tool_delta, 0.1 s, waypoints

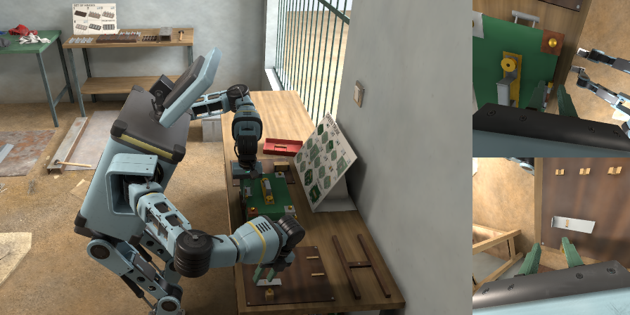R 87 1018 920, -35 94 -3, 87 33 37, 42. L 42 944 1290, 1 100 1, -100 1 -6, 25. Base. Camera 1089, 0 52 85, 100 0 0

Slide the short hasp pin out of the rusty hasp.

R508498500510502538500 L501500500500500500500
